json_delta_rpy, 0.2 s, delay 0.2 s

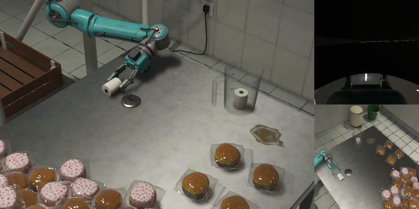R 799 -55 26, 0 -93 -36, 100 0 0, 44. Camera 1850 -1048 1093, -51 59 -63, 75 66 0

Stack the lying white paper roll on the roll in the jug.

{"arm": {"position": {"x": 9.6, "y": 5.9, "z": 18.8}, "rotation": {"roll": 4.6, "pitch": -4.7, "yaw": -2.5}, "grip": 0.33}}
